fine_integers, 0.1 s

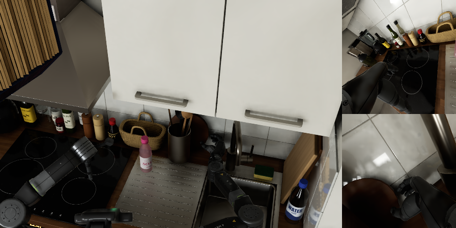R 512 -694 987, 97 4 -26, 8 -99 14, 45, tips 15 17 124, 21 76 125, 4 77 125, -13 77 122, -27 79 109. L 496 -93 1144, 0 0 -100, -100 0 0, 96, tips 15 12 123, 21 -106 124, 4 -106 125, -13 -107 122, -28 -104 102. Camera -630 154 2363, 66 -37 -65, -49 -87 0
51231,-69373,98673,24301,2282,18738,4509,1514,1660,12431,2120,7639,12515,374,7698,12515,-1276,7711,12199,-2748,7937,10912,49575,-9333,114373,22218,-22210,-42,9600,1503,1197,12309,2112,-10564,12424,396,-10617,12530,-1257,-10692,12154,-2816,-10437,10222

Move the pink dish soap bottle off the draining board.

52362,-68886,98356,24627,2763,18804,4541,1527,1629,12434,2117,7645,12513,376,7715,12520,-1277,7693,12197,-2738,7897,10918,49546,-9292,114393,22215,-22207,-20,9600,1503,1197,12309,2112,-10564,12424,396,-10617,12530,-1257,-10692,12154,-2816,-10437,10222
